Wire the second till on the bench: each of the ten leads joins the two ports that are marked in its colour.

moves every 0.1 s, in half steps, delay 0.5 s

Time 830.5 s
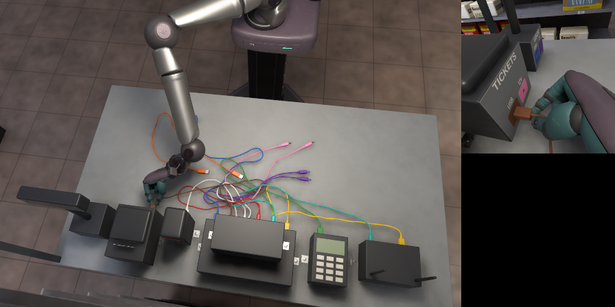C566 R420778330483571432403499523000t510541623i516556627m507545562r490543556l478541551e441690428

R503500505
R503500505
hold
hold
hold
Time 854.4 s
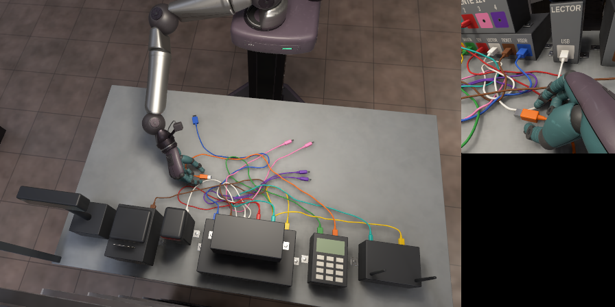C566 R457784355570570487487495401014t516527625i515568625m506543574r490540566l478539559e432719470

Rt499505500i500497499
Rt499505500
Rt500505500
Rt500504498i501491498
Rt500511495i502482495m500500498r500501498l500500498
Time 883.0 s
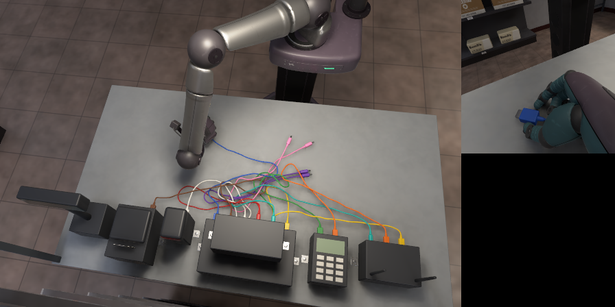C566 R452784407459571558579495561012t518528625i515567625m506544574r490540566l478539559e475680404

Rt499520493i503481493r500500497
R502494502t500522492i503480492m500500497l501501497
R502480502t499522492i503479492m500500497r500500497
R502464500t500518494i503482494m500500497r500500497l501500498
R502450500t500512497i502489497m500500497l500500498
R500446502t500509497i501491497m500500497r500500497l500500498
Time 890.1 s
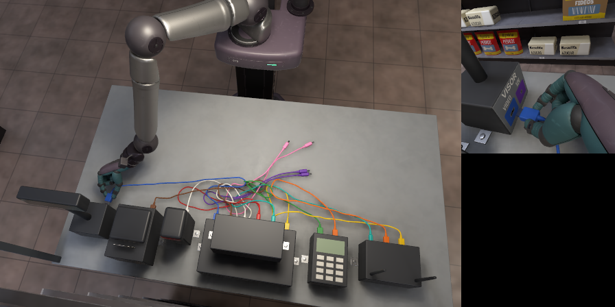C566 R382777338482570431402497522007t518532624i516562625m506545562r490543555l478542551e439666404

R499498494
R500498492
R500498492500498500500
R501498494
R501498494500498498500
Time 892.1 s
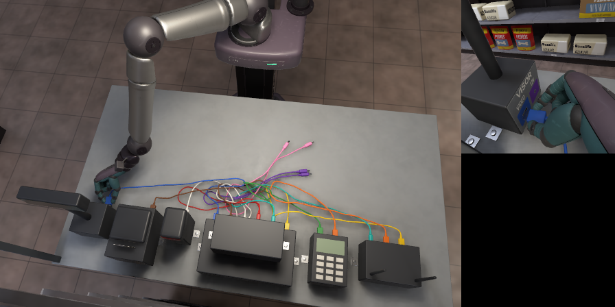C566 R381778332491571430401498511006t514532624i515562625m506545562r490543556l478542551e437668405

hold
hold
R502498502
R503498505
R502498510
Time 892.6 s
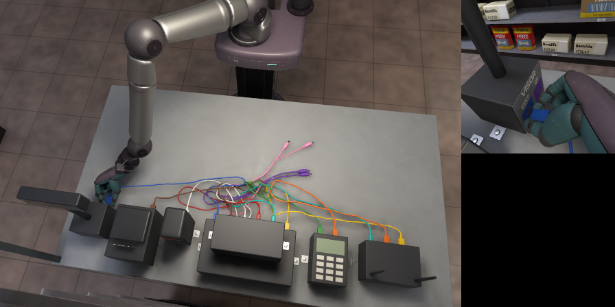C566 R381778331491571430401498511005t520533624i515562625m506545562r490543556l478542551e437669405

R503500512t501532486i506468485
R503500516t500524491i505476490r500501499
R503500516t499516495i503483495
Rr500500499
hold
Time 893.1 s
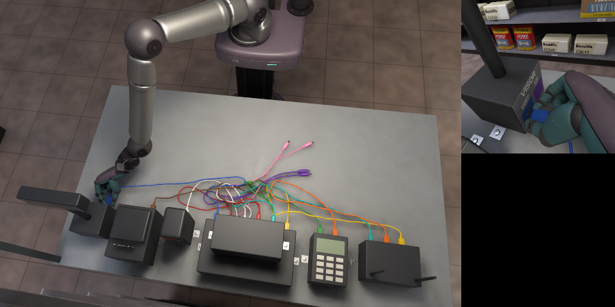C566 R381778331491571430401498511005t518533624i515562625m506545562r490543556l478542551e437668405

hold
hold
hold
hold
hold
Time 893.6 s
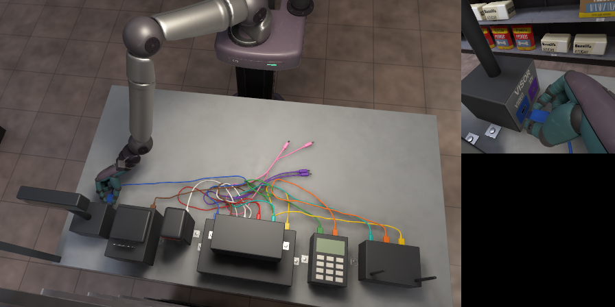C566 R382778333491571430401498511007t518532624i516562626m506545562r490543555l478542550e436668406

hold
hold
hold
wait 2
Rt501518494i502484494
hold
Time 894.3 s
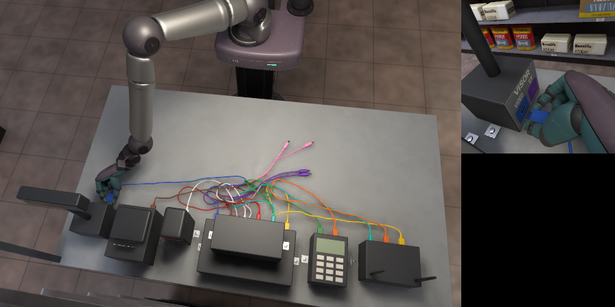C566 R382778333491571430401498511007t517531624i516562626m506545562r490543555l478542550e436668406

hold
hold
hold
hold
hold
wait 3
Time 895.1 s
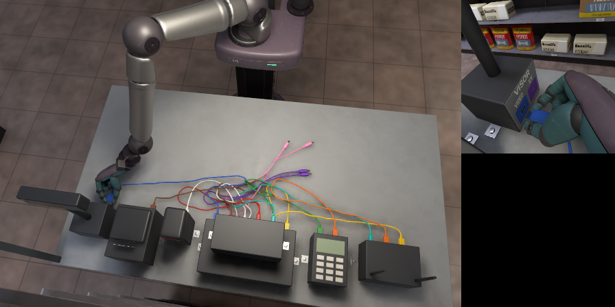C566 R382778333491571430401498511007t518531624i515562625m506545562r490543555l478542550e436668406

hold
R504490518
R507482531
R507478541
R506478538
R506486525
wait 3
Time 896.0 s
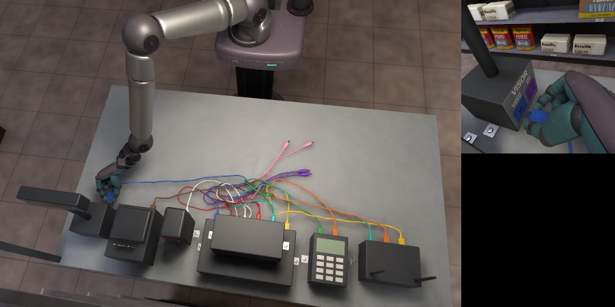C566 R382776336491570430401498511007t518531624i515562625m506545562r490543555l478542550e436665409

hold
R501496504500502500500
R502492510500510500500
R506488517500520500500
R510484527500534500500
R511480532500544500500
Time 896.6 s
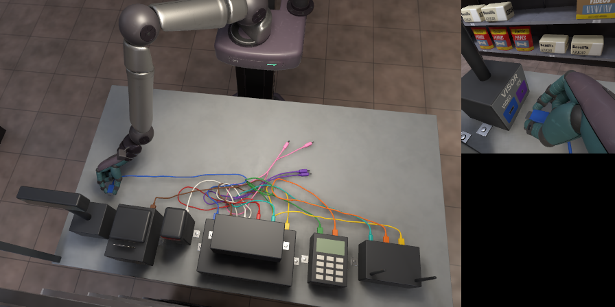C566 R383774340491570430401498511007t518531624i515562625m506545562r490543555l478542550e435663411

R511476541500552500500t502520493i503483494
R512474546500560500500t502523491i504479492e547476461
R513482550500564500500t502527490i504476490e539488465
R516492554502566500500t502529488i505473488e530500469
R516506554502568500500t502532486i506470486
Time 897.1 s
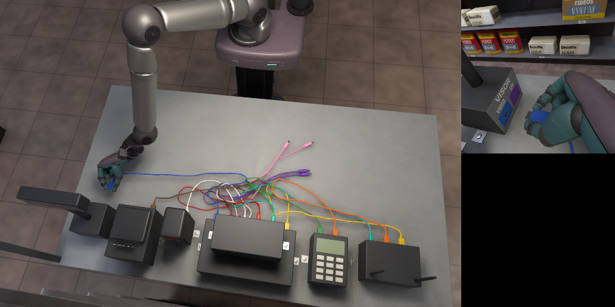C566 R383772344479570432404498527007t518531624i515562625m506545562r490543555l478542550e440659406

R515514552502568500500t502535484i507467484
R515524548502562500500
R512534545502556500500
R509548531500540500500t501531486i506469486
R506558517500524500500t499523491i504477491
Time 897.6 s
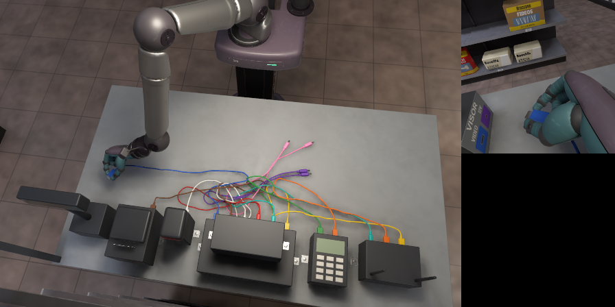C566 R384769355451570448426498567006t520532624i515562625m506545562r490543555l478542550e448657399

R502554510t498516494i503484494
R501542506t498516495i503483494
R501524504
hold
hold
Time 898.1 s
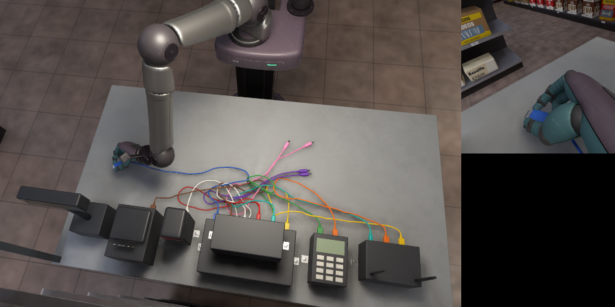C566 R385777364436571469454498589005t520533624i515562626m506545562r490543555l478542550e448667395

hold
hold
hold
hold
hold
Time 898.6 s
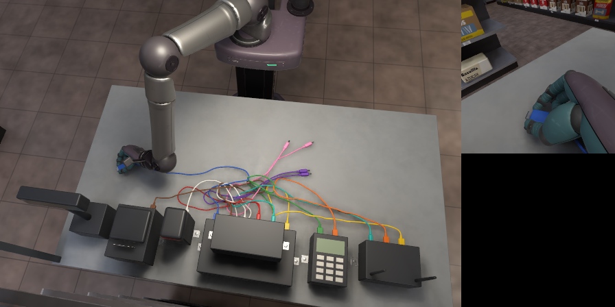C566 R385783364436571470456497590006t518532625i515562626m506545562r490543555l478542550e447672393

hold
hold
hold
hold
hold
hold
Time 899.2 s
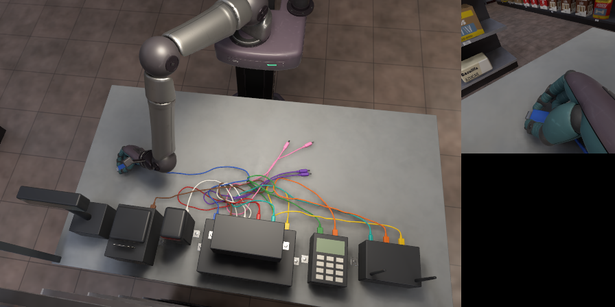C566 R385783364436571470456497590006t518532625i515562626m506545562r490543555l478542550e447672393

hold
Rt501517494
hold
hold
hold
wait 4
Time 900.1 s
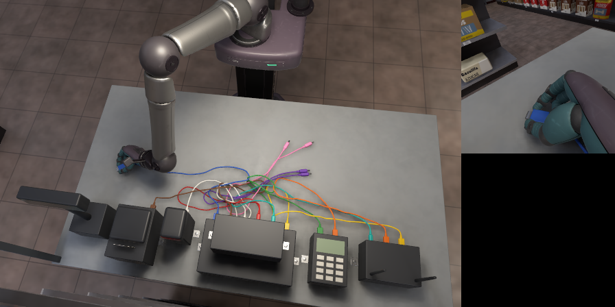C566 R385783364436571470456497590006t518532624i515563626m506545562r490543555l478542550e447672393

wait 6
Rt500510497i501490497
Rt500502500i500498500
Rt500498500i500502500
Rt500496500i500504500
Rt499492499i500507499m500500502r500499501l500499501
Rt498492500i500507500m500497504r500497503l501497503
Rt498495500i500504500m500499506r500499505l501497506
Rt498498500m500500506r500499504l501499504
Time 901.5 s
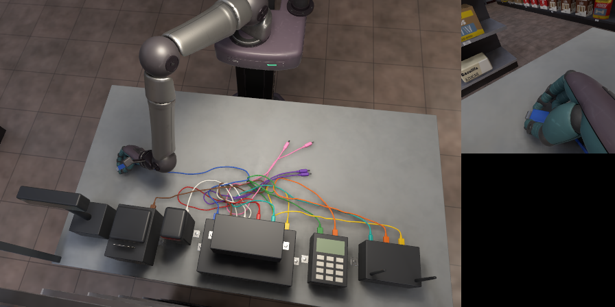C566 R385783364436571470456497590008t518531625i515564626m506545562r490543555l478542550e447672393

R505494503m500500506r500499506l500500502
R518478508m500500502r500499505l500500502
R532464514m500500502r500500505
R549454520502500502500m500500502r500500502
R556454525r500500501l501500502
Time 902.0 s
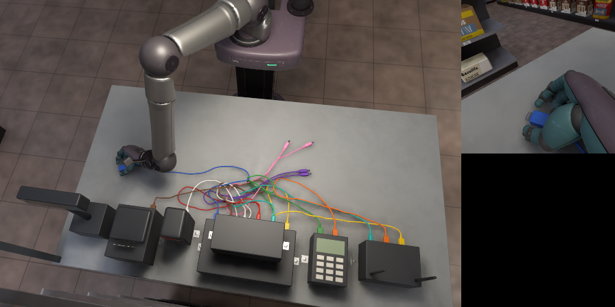C566 R385783364436571470456497590019t516523625i515571626m506544567r490541559l478539555e447672393

R554462523504502501500m500500502
R543474517502502502500m500500502
R525486511l500500501
hold
hold
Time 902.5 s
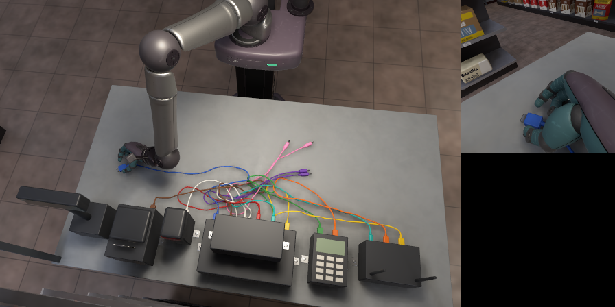C566 R391777367436571470456497590019t516523624i515571626m506543572r490540566l478539557e450664394

hold
R485510495500502500500
R466522487502506500500
R458538485502508500500
R460546484
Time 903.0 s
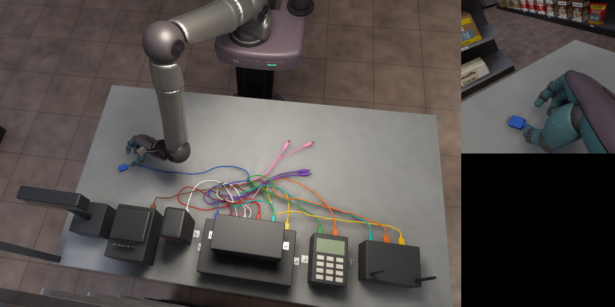C566 R398773369435571472456495590019t516523624i515571626m506543574r490540566l478539559e452660394

R472546492500504500500
R485538497
R494524501
hold
hold
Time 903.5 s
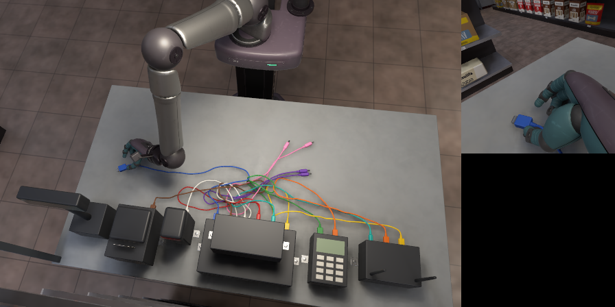C566 R392779367434571475460494591019t516523624i515571626m506543574r490540566l478539559e450667393

Rt498500500
Rt497500500
hold
Rt498504500i500494500
hold
Rt498504500i500494500
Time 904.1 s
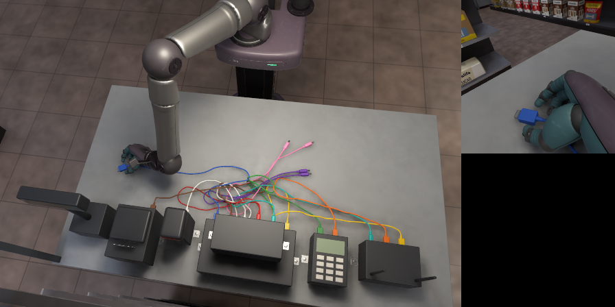C566 R390784366434571475460495592018t517523624i515571626m506543574r490540566l478539559e449672392

Rt498504500i500494500
Rt497504500i500494500
Rt497504500i500493500
Rt498505500i501493500
Rt498506499i501493498
Rt499514495i503486494m500500497r500500498l501500498
Rt500523492i504479490r500500497
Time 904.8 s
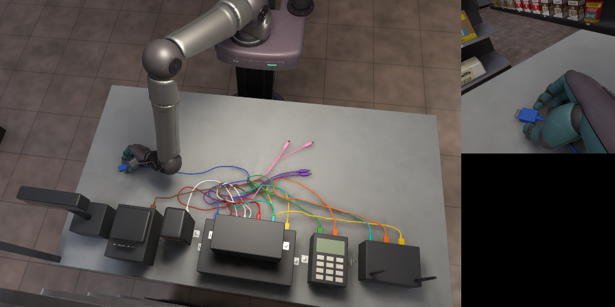C566 R390784366434571475460495592010t518527625i515562626m506543574r490540566l478539559e449673392

R500494502t500524491i504479490m500500497l501500497
R500480502t500524492i503479491m500500497r500500497
R500464502t500520494i501481493m500500497r500500497l501500498
R502448502t503513497i498487496m500500497l500500498
R502446502t504511498i499490497m500500497r500500497l500500498
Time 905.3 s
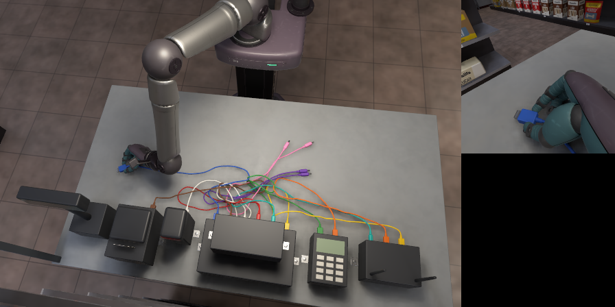C566 R390784366434571475460495592007t518528624i517559625m506543572r490540564l479539558e449673392

R502448500t504511497m500500497l500500498
R502462502t502511497m500500497r500501497l500501498
Rm500500497l500501498
hold
Rm500501498r500501499l500501499
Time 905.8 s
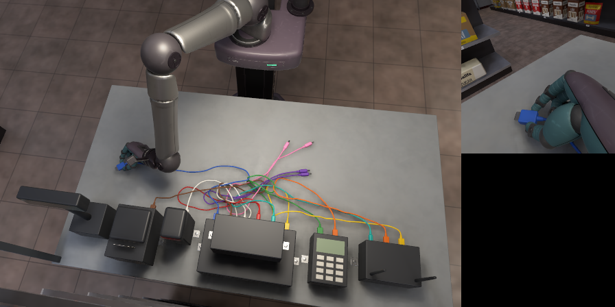C566 R390777366434571475460495592007t516529625i516560626m506543568r490540560l479539554e449666393

R500498500
hold
R500498500500498502500t500513497i502487496r499501499l500501499
R497496497500490500500t501516495i503484494
R496494493500478500500t501517495r499501499
R491492486500466500500r500501499
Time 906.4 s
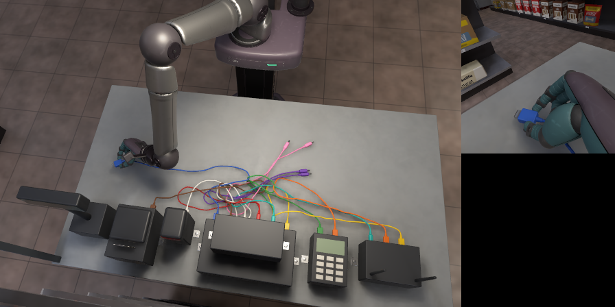C566 R390772366434571476460495592008t518529624i516560626m506545563r490541557l478541552e450663395

R488490480500456500500i502484494
R484490475500448500500
R483490471500442500500
R481492471500438500500
R481494469500436500500t501520493i503481492e480484529
R481492469500436500500t502524492i504477491e469490537
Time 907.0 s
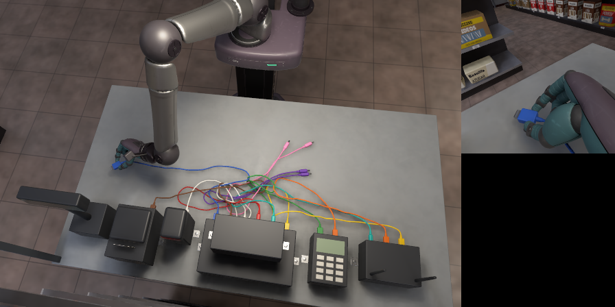C566 R388771363439571465445494583008t518529624i516560626m506545563r490543556l478542551e451660396

R481494467500436500500t502527490i505474489e459496546
R479502460500438500500t502530488i505471486
R479514449500444500500t503533486i504468483
R480528445500458500500t503534484i506467482
R483538442500474500500
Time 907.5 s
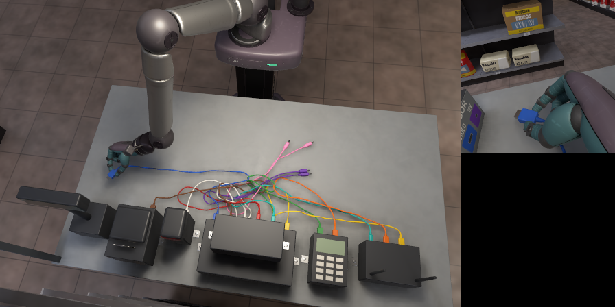C566 R385770355460571442414494551007t518529624i516559626m506545563r490543556l478542551e448656401

R489534449t503534485
R493524459
R496512474t500527490i505474488m500501499
R499504488498500502500t498519494i503482493r500501499
R500500498t498516495i503485494
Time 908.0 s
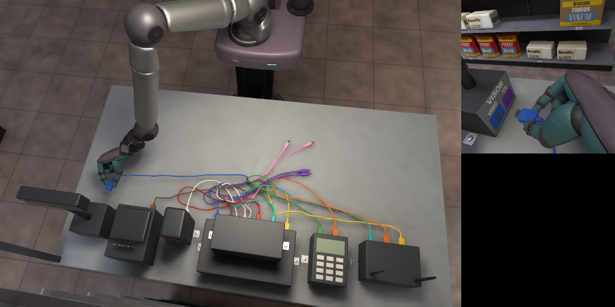C566 R382774344484571432402494517006t519530624i516559626m506545563r490543556l478542551e440661406

hold
hold
hold
R500498500500496500500
R500498500502494502500
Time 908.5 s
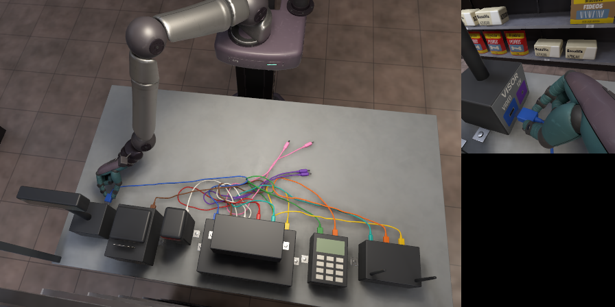C566 R381777338485571431401493515008t519529624i516559626m506545562r490543555l478542551e439666404

R498498498502492502500
R498498498503492503500
hold
hold
R502498502500498500500
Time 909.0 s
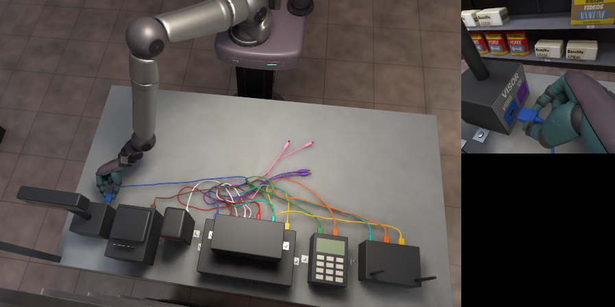C566 R381777338485571431401493514008t519529624i516559626m506546562r490544555l478542551e439666404

hold
hold
hold
R502500498500502500500
R501502496
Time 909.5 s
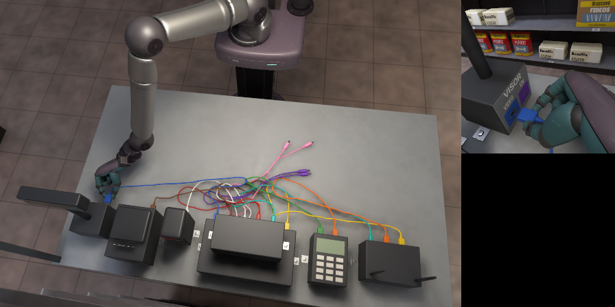C566 R380777338487572432401491510008t519529624i516559625m506546562r490544555l478542551e438666405

R501502494502502502500
R501500494
R499498494
R499496494
R501496494
R501496494498500498500
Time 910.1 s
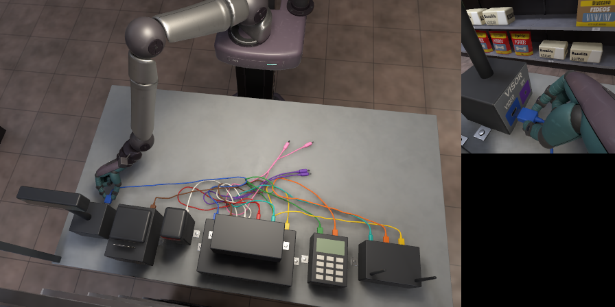C566 R380778337486572432401492511008t519529624i516559625m506546562r490544555l478542551e439667404

R501498494t498518494i502482493m500500501r500500501
Rt499522493i503479492
Rt500525491i504476490
Rt502529489i505473488
Rt502531487i505470485
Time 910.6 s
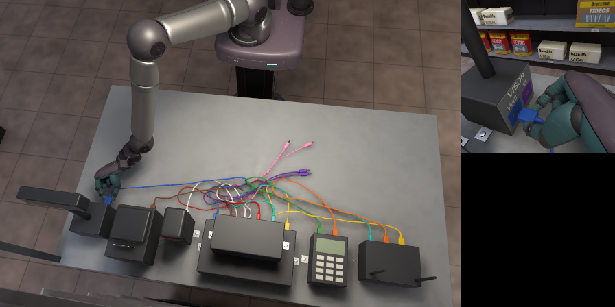C566 R380777336486573433401491511008t519529624i516559625m506546562r490544555l478542551e440667402

Rt503534485i505467482
Ri506467483
R504498499
R506498499
R505500497500498498500
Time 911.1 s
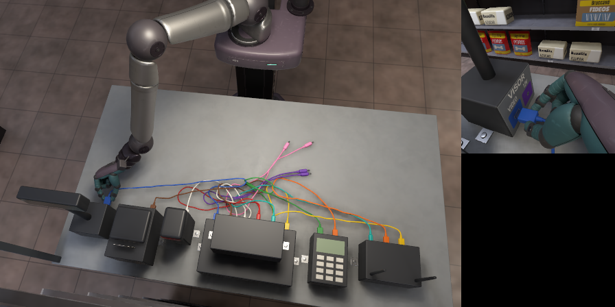C566 R380777336486572432401492512007t517530624i517559625m507546563r490543556l478542551e440667403

R505500493499498496500
R504500489499500494500
R505500487498500492500
R507498484498500492500
R508498482498498492500
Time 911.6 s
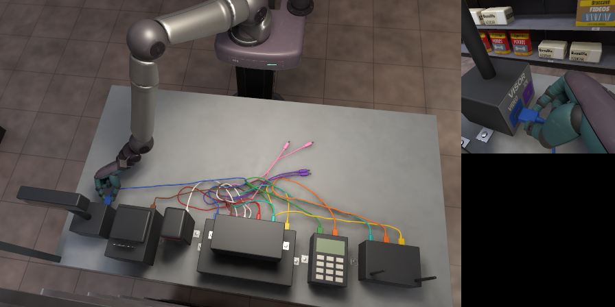C566 R380778335487572432401492511007t518530624i516559625m507546563r490543556l478542551e440667403

R507498486498498492500
R507498486498498492500
R507500484
R506500482
R506500482
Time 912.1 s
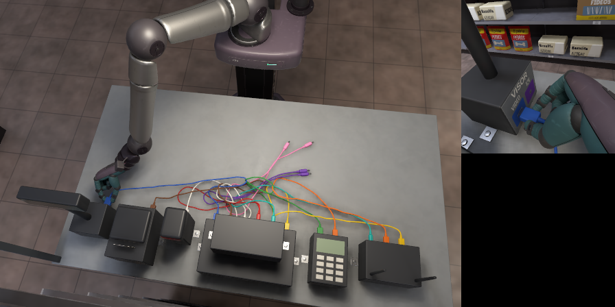C566 R380778334490572432401497512007t518531624i515560626m507546563r490543556l478542551e439667403

R508498482
R508498482
hold
hold
hold
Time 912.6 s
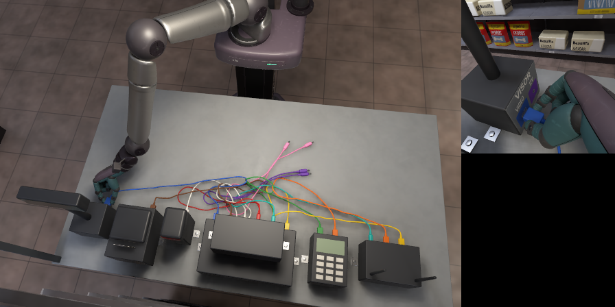C566 R380778332492572431401500512007t517531624i515560626m507546563r490543556l478542551e440667403

hold
Rt505531486
R510500490
R507500486
R505500485
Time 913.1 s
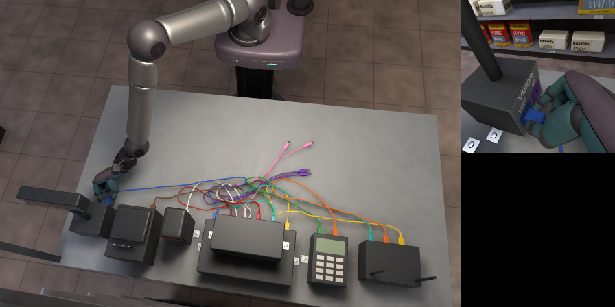C566 R380778331492572431401500512006t516531624i515561626m507546563r490543556l478542551e440667402

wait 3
R504498483
R502498481
hold
R502500483
Rt508531487
hold
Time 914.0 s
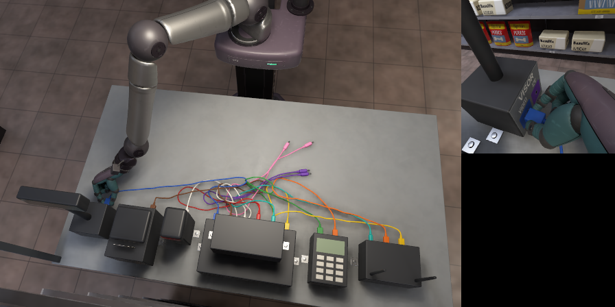C566 R380778331492573432401500512006t516531624i515561626m507546563r490543556l478542551e440668402

hold
R504500491
R503500495
R502500500
R503498503
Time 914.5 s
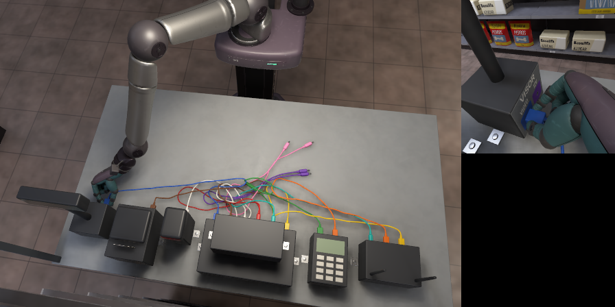C566 R379777331493573432401501512006t515531624i515561626m507546563r490543556l478542551e440668402

R503498503
hold
hold
Rt505525491i505473488
Rt502509498i502490497
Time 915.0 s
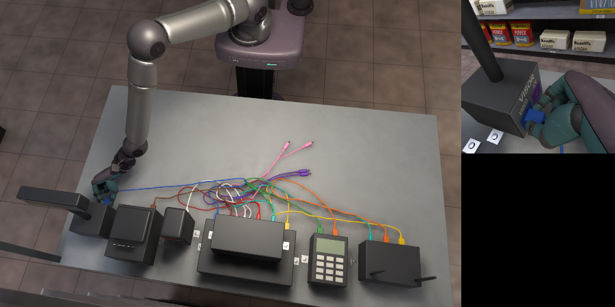C566 R379777331493572431401501511007t516531624i515560626m507546563r490543556l478542551e439668403

Rt500499500i500501500
Rt500497500i499503500
Rt500495500i499505500
Rt499493500i499508499m500498504r500498503l500498504
Rt499496500m500499504r500499503l500499503
Rt499499500i500503499m500500505r500499505l501498506
R503496505m500500503r500499503l501500503
